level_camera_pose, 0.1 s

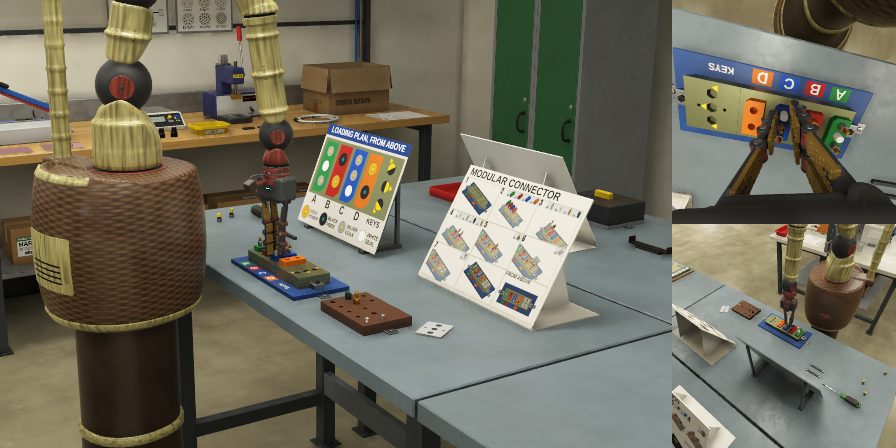R -143 652 2214, -1 100 0, -71 0 70, 17. Base. Camera 725, 0 26 97, 100 0 0
R464663803499600500429500570017 B500500500

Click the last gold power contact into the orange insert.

R464661803500600500428500570017
